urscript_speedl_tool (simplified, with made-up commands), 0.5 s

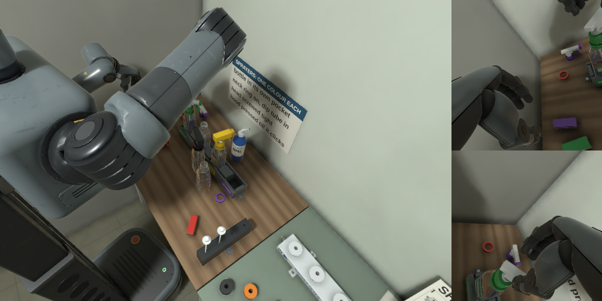R -94 652 844, 0 100 0, 13 0 99, 36, tips 17 21 124, 26 73 124, 6 74 125, -15 73 121. L -322 666 850, -1 100 1, -49 1 -87, 39, tips 17 -19 123, 26 -75 125, 6 -74 125, -15 -75 121. Base. Camera 907, 7 77 64, 100 -9 0

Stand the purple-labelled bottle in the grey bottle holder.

right: speedl(in_tool([0.001, 0.003, -0.060, -0.02, 0.00, 0.02]), a=5)
right: rq_move(102)
right: set_thumb([-0.001, -0.010, 0.000])
right: set_index([0.001, 0.010, 0.000])
right: set_middle([0.000, 0.010, 0.000])
right: set_ring([-0.001, 0.011, 0.000])
left: speedl(in_tool([0.000, 0.000, 0.000, 0.00, 0.00, 0.00]), a=5)
left: rq_move(152)
left: set_thumb([0.000, 0.000, 0.000])
left: set_index([0.000, 0.000, 0.000])
left: set_middle([0.000, 0.000, 0.000])
left: set_ring([0.000, 0.000, 0.000])
set_base([0.000, 0.000, 0.000])
